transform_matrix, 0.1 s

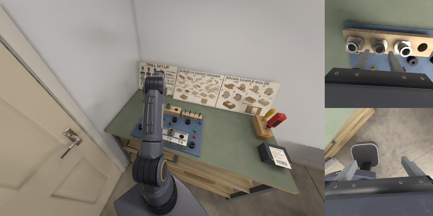R 391 -278 1197, 0 0 -100, 0 -100 0, 110. L 426 651 989, 0 0 -100, 57 -82 0, 46. Base. Head 54 45. Camera 21 67 1597, 42 57 -71, 80 -59 0
right matrix: 1.000 0.000 -0.002 0.391 0.000 -1.000 0.000 -0.278 -0.002 0.000 -1.000 1.197; gripper: 0.110
left matrix: 0.821 0.571 -0.005 0.426 0.571 -0.821 -0.002 0.651 -0.005 -0.001 -1.000 0.989; gripper: 0.046
base: 0.000 0.000 0.000
head: 0.934 0.784

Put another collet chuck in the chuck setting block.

right matrix: 1.000 0.000 -0.001 0.391 0.000 -1.000 0.001 -0.278 -0.001 -0.001 -1.000 1.197
left matrix: 0.821 0.571 -0.005 0.426 0.571 -0.821 -0.001 0.651 -0.004 -0.002 -1.000 0.985
head: 0.932 0.783
